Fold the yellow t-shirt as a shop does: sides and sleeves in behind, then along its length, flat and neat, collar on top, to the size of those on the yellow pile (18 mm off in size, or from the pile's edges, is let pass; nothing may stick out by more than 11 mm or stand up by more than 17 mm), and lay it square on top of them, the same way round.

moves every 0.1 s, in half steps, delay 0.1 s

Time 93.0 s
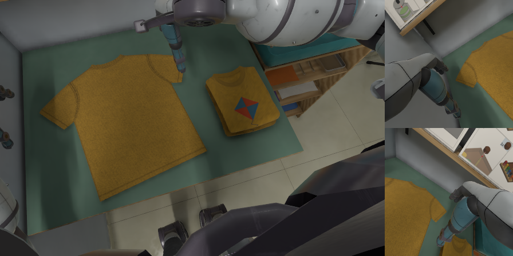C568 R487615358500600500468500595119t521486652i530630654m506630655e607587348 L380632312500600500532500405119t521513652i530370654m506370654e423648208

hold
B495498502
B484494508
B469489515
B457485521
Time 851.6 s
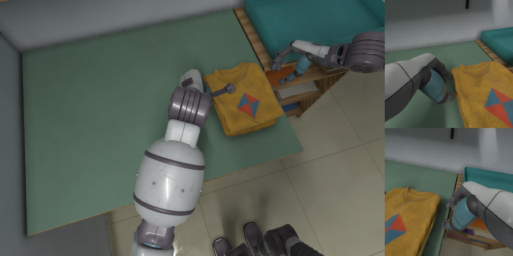C568 R577660370460591488477503597038t522529654i530587655m506588654e707586303 L510661348539591516543498410038t522471653i530413655m506413655e473641206

R499500498498500501500
R500500500
R500500500500500500500 Lt500503500i500497500m500497500
R499500498502500499500 Lt500506500i500493500m500493500
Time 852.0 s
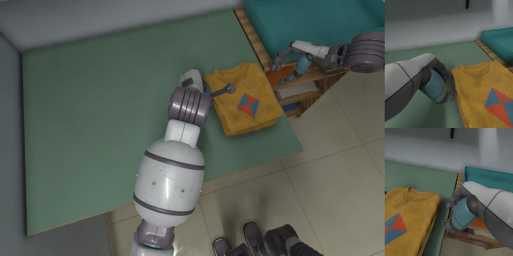C568 R577660370460591487477503597038t522529654i530587655m506588654e707585303 L510661348539591516543497410038t522472653i530413655m506413655e473641206

R499502494501500497500 L499500498499500503500t500509500i500490500m500490500
R499504494503500496500 L497500499498502505500t500511500i500489500m500489500
R499504494503500496500 L498500501498502505500t500512500i500489500m500489500
R498504492502500495500 L498502501498500505500t500512500i500489500m500489500
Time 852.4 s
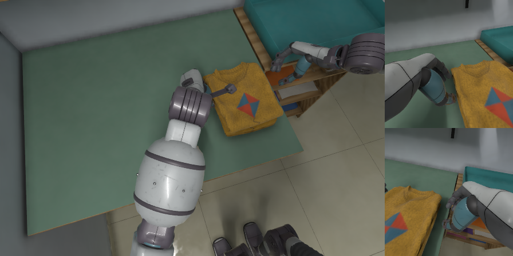C568 R577661369461591488477502597038t522529654i530587655m506588654e707586303 L510661347537592515543498410057t521480653i530403655m506403655e473641207

R498504492502500495500 L498502501498500505500t500511500i500489500m500489500
R498506492502500495500 L498500501498502505500t500511500i500489500m500489500
R497506490502500495500 L499502503497502506500t500511500i500489500m500489500
R498506488502502495500 L499504503497502506500t500510500i500491500m500491500
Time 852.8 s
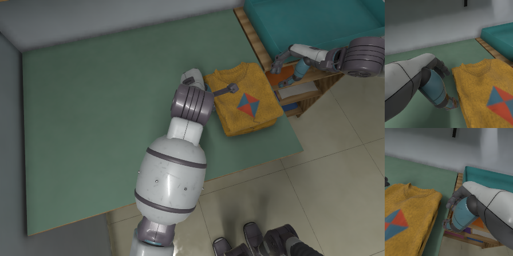C568 R577662367465593490477502597038t522529654i530587655m506588654e706588303 L509662348533593514542498409089t521496653i530387655m506387655e472641209

R499506489503502494500 L499502503498502505500
R499506489503500494500 L499502503499500507500
R499506489503500494500 L499504503498500508500
R499506489502500495500 L500506504497502506500
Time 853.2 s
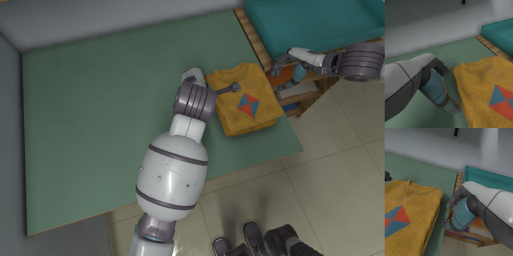C568 R576663365469595492478501597038t522529654i530587655m506588654e705590302 L509662348528595512542499409104t521505653i530380655m506380655e472641211

R496506488502500495500 L500506504497502506500
R496506488503500494500 L500506504498502508500
R499506489503500494500 L500506504499500507500
R499506489502500495500 L498506505498500505500
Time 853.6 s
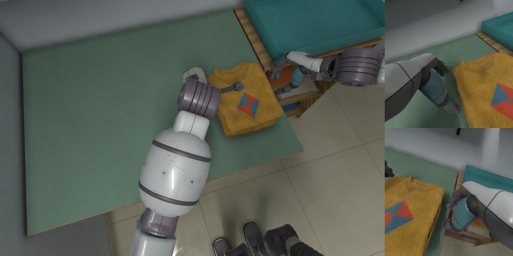C568 R576665362473596494478500598038t522529654i530587655m506588654e704591302 L509664349523597510540499409104t521505653i530380655m506380655e473640213

R497506490503500496500 L500506504498502505500
R498506492503500496500e496502505 L500504504498502505500
R499504494502502495500 L502506504e495496507
R499504494502502495500 L503508505
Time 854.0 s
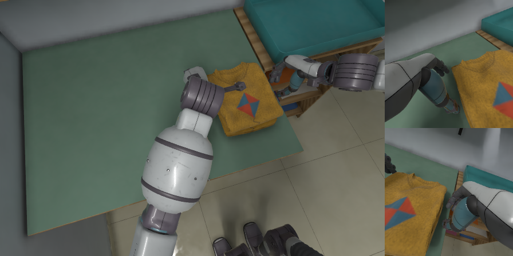C568 R576666361476597495478499598038t522529654i530587655m506588654e703592302 L508665350520598508540500408104t521505653i530380655m506380655e473640214

R498502492503500496500 L501508506
R500506491 L502510504
R498502496501500497500 L502506504
R495500498 L504502503
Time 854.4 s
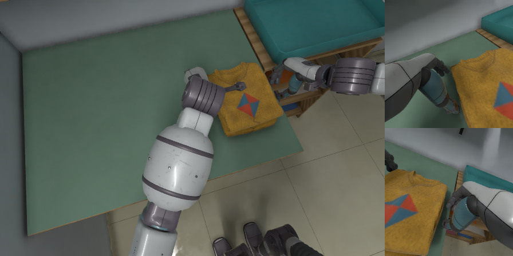C568 R576667359479598497479498598038t522529654i530587655m506588654e702593302 L509667351520598508540500408104t521505653i530380655m506380655e473640215

R493500499 L504500503
R492500498 L505500502
R491498496 L505498502
R491496496 L505498502
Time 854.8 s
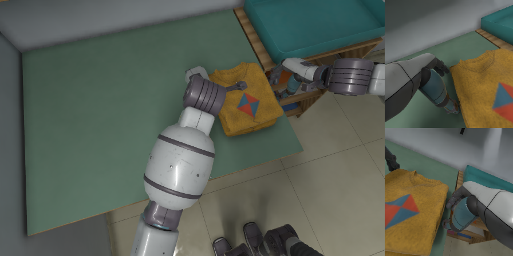C568 R574667359480598497479498598038t522529654i530587655m506588654e701595303 L510667352520598508540500408104t521505653i530380655m506380655e473640216

R492496498 L505498502
R492496498 L505498502
R491496496 L506498503
R492496498 L508498502
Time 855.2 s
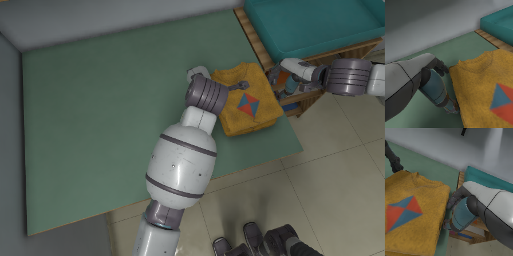C568 R572666358480598497479498598038t522529654i530587655m506588654e700595303 L511667352520598508540500408104t520504653i530380655m506380655e474640216

R492496498 L505498502t501498501
R493496499 L505498502t501494501i500503500m500502500
R495496498 Lt501493501
Lt502492501i500504501m500503500
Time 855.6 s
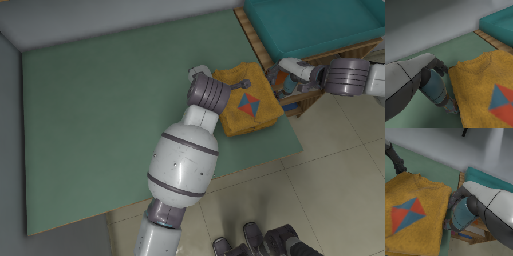C568 R571665358480598497479498598038t522529654i530587655m506588654e698596304 L512666352520598508540500408101t520502654i530382655m506381655e475640217

hold
Lt502498500i500501500
Lt502500500i500499500m500499500
R505502502 L496502500t501502500i500498499
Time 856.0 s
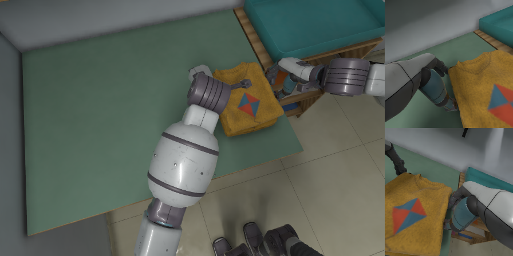C568 R570665357480598497479498598038t522529654i530587655m506588654e698596304 L512666352520598508539499408094t520499654i530384656m506383655e475640217

R514502506 L486502496
R522500507 L483500493t501502499i500498499
R524500507 L486498494502498499500
R523500508499500503500 L491498496502498495500t500504499i500498500m500498500
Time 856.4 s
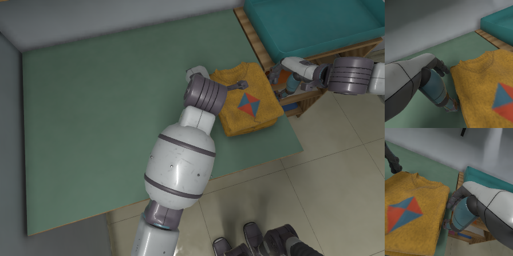C568 R574665359480598497479498598038t522529654i530587655m506588654e701594303 L509666351520598509540500408098t521501653i530381655m506382655e473640216

R519500510496500509500 L495498496502498492500
R515498515495498512500 L498496496503498489500t500503500i500499500
R512496518493498513500 L499496494504498486500
R507492521494500514500 L498492492504498486500
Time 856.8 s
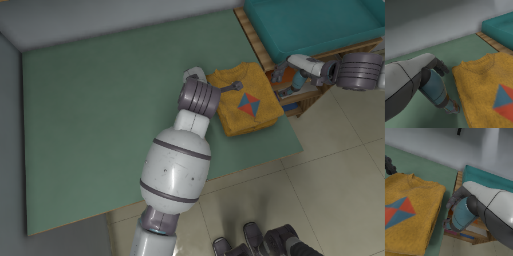C568 R578665361473596493478500597038t522529654i530587655m506588654e706590301 L509665350527595511541499409104t521505653i530380655m506380655e473640212

R504488525494500514500 L500490491505498488500
R503488528495498512500 L500490491505498488500
R499488528495498512500e503482510 L502490490503498489500
R495488525496500509500 L501490493502498490500
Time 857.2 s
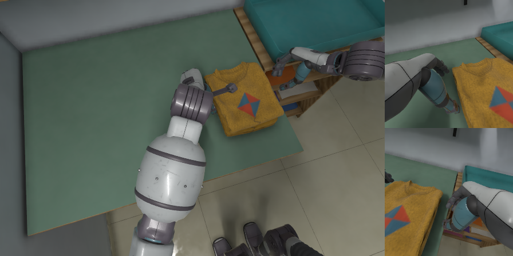C568 R578662366465593490477502597038t522529654i530587655m506588654e707587301 L509663349535593514542498409104t521505653i530380655m506380655e473641209

R495490521498500508500 L501492493502498492500
R496492514498500505500 L499494494
R500496504499500503500
R501498502
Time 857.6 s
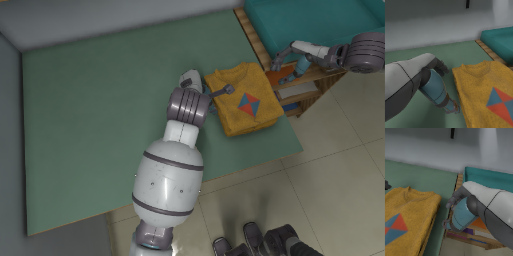C568 R577660370460591488477503597038t522529654i530587655m506588654e707585303 L509661347539591516543498410104t521505653i530380655m506380655e473641206

hold
hold
R496494497501498497500
R493486495502494495500
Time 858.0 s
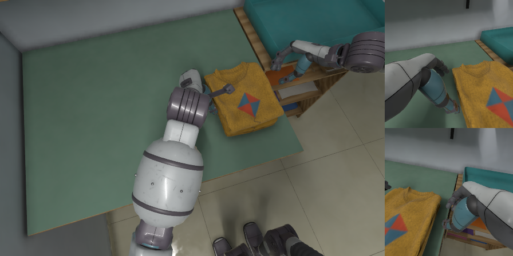C568 R577660370460591488476503597038t522529654i530587655m506588654e707585303 L510661347539591516543498410104t521505653i530380655m506380655e472641206

R490480494502492495500
R490478494503492494500
R486480491502490492500
R482486487504488491500
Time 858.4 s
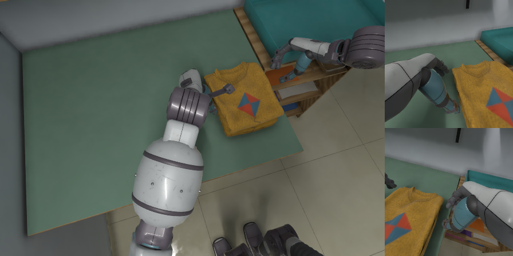C568 R575656368466593487470502595038t522529654i530587655m506588654e706584306 L510661347539591516543498410104t521505653i530380655m506380655e472641206

R477490483504488491500
R473494476503488489500
R470494469503486489500
R469494467506486490500
